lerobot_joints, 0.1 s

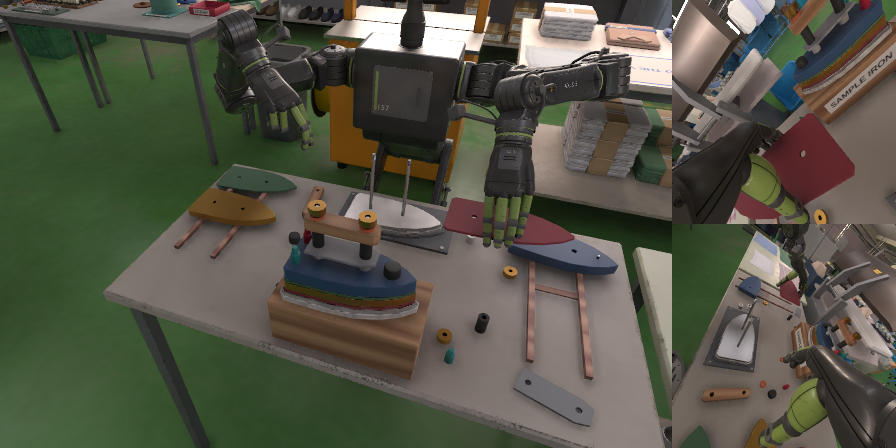R joints 85 37 -40 87 96 -101 -13, 486 -163 223, -3 2 -100, 41 91 1, 96, tips 15 -11 123, 24 105 124, 6 105 125, -10 40 66, -22 39 59. L joints 124 48 -111 90 82 -69 39, 582 284 173, 3 14 -99, -100 2 -2, 96, tips 14 13 123, 21 -106 124, 4 -103 125, -13 -102 122, -27 -97 106. Torso joints 235. Base. Camera 1245 217 667, -72 -26 -64, -34 94 0
{"right_j1.pos": 85.5, "right_j2.pos": 36.7, "right_j3.pos": -40.4, "right_j4.pos": 86.7, "right_j5.pos": 96.0, "right_j6.pos": -101.1, "right_j7.pos": -13.1, "right_grip.pos": 100, "right_thumb_x.pos": 14.8, "right_thumb_y.pos": -11.2, "right_thumb_z.pos": 123.0, "right_index_x.pos": 23.9, "right_index_y.pos": 104.9, "right_index_z.pos": 124.4, "right_middle_x.pos": 6.0, "right_middle_y.pos": 105.5, "right_middle_z.pos": 125.4, "right_ring_x.pos": -9.6, "right_ring_y.pos": 40.0, "right_ring_z.pos": 66.2, "right_little_x.pos": -21.5, "right_little_y.pos": 39.4, "right_little_z.pos": 59.4, "left_j1.pos": 123.9, "left_j2.pos": 47.9, "left_j3.pos": -111.0, "left_j4.pos": 89.7, "left_j5.pos": 82.2, "left_j6.pos": -69.2, "left_j7.pos": 39.0, "left_grip.pos": 100, "left_thumb_x.pos": 14.2, "left_thumb_y.pos": 12.9, "left_thumb_z.pos": 122.7, "left_index_x.pos": 21.3, "left_index_y.pos": -106.3, "left_index_z.pos": 124.0, "left_middle_x.pos": 3.8, "left_middle_y.pos": -103.2, "left_middle_z.pos": 125.1, "left_ring_x.pos": -12.7, "left_ring_y.pos": -101.7, "left_ring_z.pos": 121.5, "left_little_x.pos": -27.0, "left_little_y.pos": -96.8, "left_little_z.pos": 106.2, "t1.pos": 234.9, "forward.pos": 0.0, "left.pos": 0.0, "turn_left.pos": 0.0}

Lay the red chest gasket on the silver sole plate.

{"right_j1.pos": 85.4, "right_j2.pos": 36.7, "right_j3.pos": -40.4, "right_j4.pos": 86.8, "right_j5.pos": 95.9, "right_j6.pos": -101.1, "right_j7.pos": -13.1, "right_grip.pos": 100, "right_thumb_x.pos": 14.7, "right_thumb_y.pos": -11.3, "right_thumb_z.pos": 122.5, "right_index_x.pos": 24.0, "right_index_y.pos": 104.7, "right_index_z.pos": 124.5, "right_middle_x.pos": 6.0, "right_middle_y.pos": 105.3, "right_middle_z.pos": 125.4, "right_ring_x.pos": -10.4, "right_ring_y.pos": 39.8, "right_ring_z.pos": 65.8, "right_little_x.pos": -20.8, "right_little_y.pos": 38.7, "right_little_z.pos": 59.6, "left_j1.pos": 126.1, "left_j2.pos": 45.7, "left_j3.pos": -109.0, "left_j4.pos": 96.2, "left_j5.pos": 82.4, "left_j6.pos": -73.8, "left_j7.pos": 46.7, "left_grip.pos": 91, "left_thumb_x.pos": 13.6, "left_thumb_y.pos": 2.4, "left_thumb_z.pos": 125.9, "left_index_x.pos": 21.2, "left_index_y.pos": -99.6, "left_index_z.pos": 126.1, "left_middle_x.pos": 3.8, "left_middle_y.pos": -101.5, "left_middle_z.pos": 125.3, "left_ring_x.pos": -12.7, "left_ring_y.pos": -99.6, "left_ring_z.pos": 121.9, "left_little_x.pos": -27.4, "left_little_y.pos": -98.2, "left_little_z.pos": 105.5, "t1.pos": 235.0, "forward.pos": 0.2, "left.pos": 0.2, "turn_left.pos": 0.0}
